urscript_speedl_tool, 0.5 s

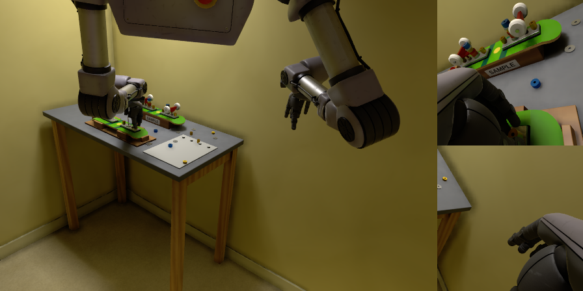R 286 343 979, 0 100 0, 9 0 100, 96, tips 15 -12 123, 26 105 124, 5 106 125, -16 106 122, -40 102 103. L -318 499 1210, 0 100 0, -12 0 -99, 11, tips 15 -34 124, 22 -61 125, 5 -59 126, -11 -40 66, -27 -38 59. Base. Camera 1348, 4 43 90, 100 -8 0

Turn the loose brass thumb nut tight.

speedl(in_tool([0.000, 0.000, 0.000, 0.00, 0.00, 0.00]), a=5) # right
rq_move(0) # right
set_thumb([0.000, 0.000, 0.000]) # right
set_index([0.000, 0.000, 0.000]) # right
set_middle([0.000, 0.000, 0.000]) # right
set_ring([0.000, 0.000, 0.000]) # right
set_little([0.000, 0.000, 0.000]) # right
speedl(in_tool([-0.001, 0.001, 0.002, -0.01, 0.00, 1.06]), a=5) # left
rq_move(239) # left
set_thumb([0.000, 0.005, 0.000]) # left
set_index([-0.001, 0.012, 0.001]) # left
set_middle([0.000, -0.001, 0.000]) # left
set_ring([0.000, 0.000, 0.000]) # left
set_little([0.000, 0.000, 0.000]) # left
set_base([0.000, 0.000, 0.000])
